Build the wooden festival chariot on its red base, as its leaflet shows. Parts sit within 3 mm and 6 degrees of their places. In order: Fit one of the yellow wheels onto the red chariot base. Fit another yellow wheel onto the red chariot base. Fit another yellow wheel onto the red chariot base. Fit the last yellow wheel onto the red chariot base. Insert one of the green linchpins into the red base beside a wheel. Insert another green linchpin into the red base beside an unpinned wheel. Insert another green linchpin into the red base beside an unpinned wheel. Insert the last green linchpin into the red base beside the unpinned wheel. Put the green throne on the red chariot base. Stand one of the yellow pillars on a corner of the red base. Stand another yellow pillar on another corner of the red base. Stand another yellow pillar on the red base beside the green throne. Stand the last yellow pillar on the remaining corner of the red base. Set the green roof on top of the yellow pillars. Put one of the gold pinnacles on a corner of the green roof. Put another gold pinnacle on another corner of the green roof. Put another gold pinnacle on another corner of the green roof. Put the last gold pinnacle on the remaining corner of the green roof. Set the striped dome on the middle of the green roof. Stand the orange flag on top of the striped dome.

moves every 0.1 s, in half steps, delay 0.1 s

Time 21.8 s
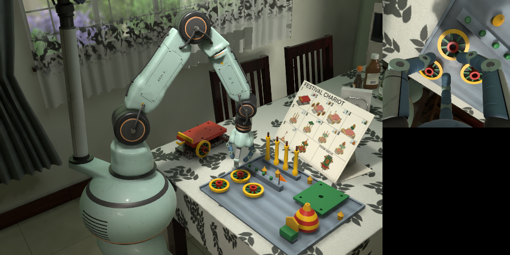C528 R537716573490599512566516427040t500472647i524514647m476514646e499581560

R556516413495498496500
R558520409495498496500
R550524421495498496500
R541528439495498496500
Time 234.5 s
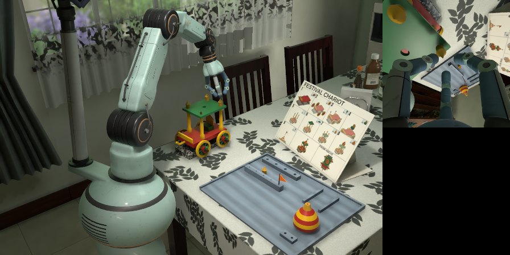C528 R522677655524596485583471452030t500477647i520512647m480511647e470585593

Re493536486
Re495538487
Re496538490
Re495536491
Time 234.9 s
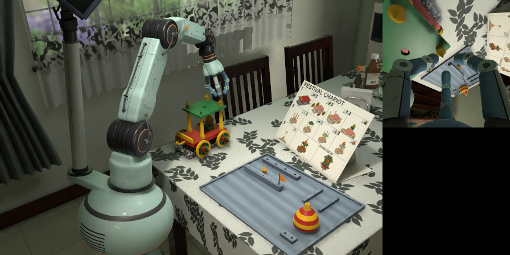C528 R522677655524596485583472452030t500477647i520512647m480511647e469593591

Re497532492
R502502501e498530495
Re498526495
R500502500e499520497
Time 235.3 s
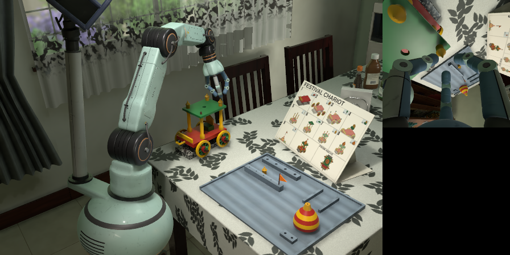C528 R523677655524596485583471452030t500477647i520512647m480511647e468600589

Re499512497
hold
hold
hold
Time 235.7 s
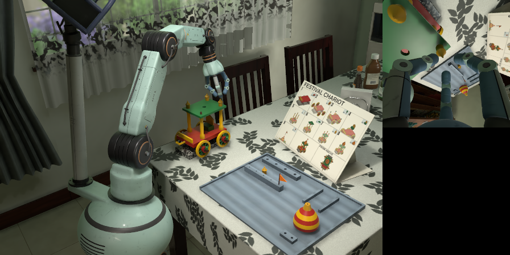C528 R522677655524596485583471452030t500477647i520512647m480511647e468601589

hold
R500500500e499510497
Re499518497
R500498500e499526497
Re498528495
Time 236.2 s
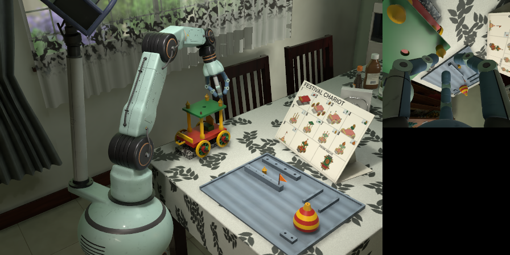C528 R522677655524596485583471452030t500477647i520512647m480511647e467605588

Re498532495
Re499532497
Re499532497
R500502500e501528498
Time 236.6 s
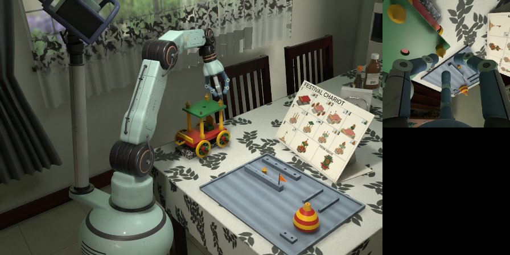C528 R522677655524596485583471452030t500477647i520512647m480511647e467612588

Re500522500
R500502500
hold
hold
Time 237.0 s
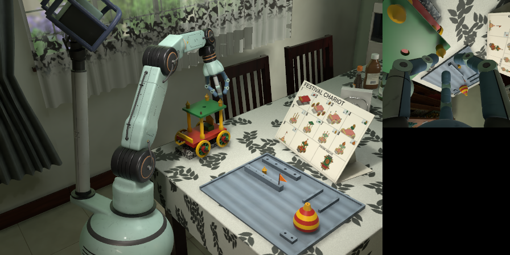C528 R522677654524596485583471452030t500477647i520512647m480511647e467614588

hold
hold
hold
R500502500
Re502492501
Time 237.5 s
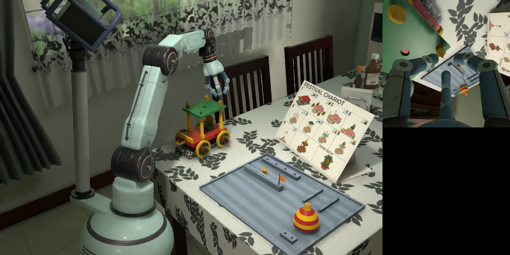C528 R522677655524596485583471452030t500477647i520512647m480511647e467614588

R500502500e502482501
Re501472503
Re501470503
Re501468503
